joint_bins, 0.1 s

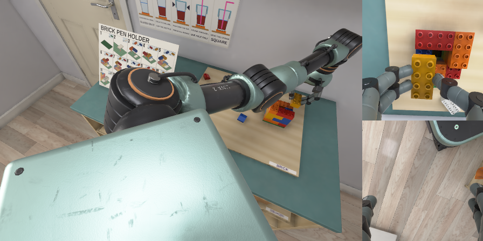R joints -28 19 100 17 -72 -67, 248 -332 609, 0 0 -100, 34 94 0, 126, tips 0 -75 146, 12 74 147, -12 74 147. L joints 64 11 36 5 -101 -54, 680 349 936, 0 0 -100, -70 71 0, 25, tips 0 21 144, 12 -21 146, -12 -21 146. Torso joints 703. Base. Head 71 55. Camera 77 68 1453, 18 54 -82, 94 -33 0

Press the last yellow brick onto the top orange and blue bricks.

128 128 128 128 128 128 255 128 128 128 128 128 128 128 128 128 128 128 128 128 128 128 21 128 128 128 128 128 128 128 128 128 128 128 128 128 128 128
